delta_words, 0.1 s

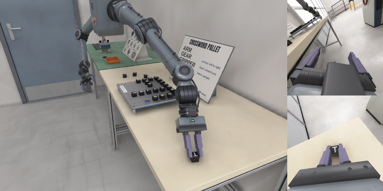R 166 457 471, 7 74 -67, -100 0 -10, 24. L -429 555 1302, 43 20 -88, -76 60 -24, 94. Base. Camera 1324, -1 45 89, 100 2 0

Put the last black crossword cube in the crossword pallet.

R up 1 away 1 close 9 L right 0 B500500500
